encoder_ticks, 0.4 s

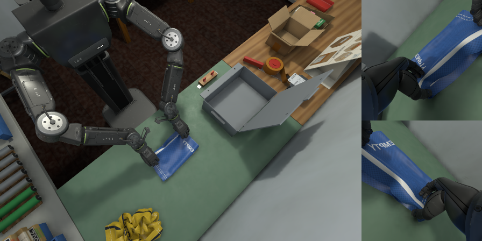R joints 80 18 -122 73 40 -42 92, 617 -87 25, 2 1 -100, 100 1 2, 39, tips 13 14 105, 17 65 106, 3 65 105, -10 65 102, -24 65 92. L joints 79 22 -119 75 39 -44 90, 615 103 26, 2 0 -100, -100 0 -2, 40, tips 13 -13 104, 18 -66 106, 3 -65 105, -10 -65 102, -24 -66 92. Torso joints 780. Base. Camera 821 -70 951, -26 23 -94, 67 74 -1
2956,2258,665,2879,2507,1566,3091,39,13,14,105,17,65,106,3,65,105,-10,65,102,-24,65,92,2944,2295,694,2902,2487,1553,3073,40,13,-13,104,18,-66,106,3,-65,105,-10,-65,102,-24,-66,92,780,0,0,2048

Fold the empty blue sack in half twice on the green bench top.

2990,2268,657,2912,2550,1555,3073,39,13,14,105,17,65,106,4,65,106,-11,66,102,-23,68,92,2976,2305,687,2933,2529,1541,3056,41,13,-13,104,18,-65,105,3,-66,105,-11,-66,102,-24,-68,92,780,0,0,2048
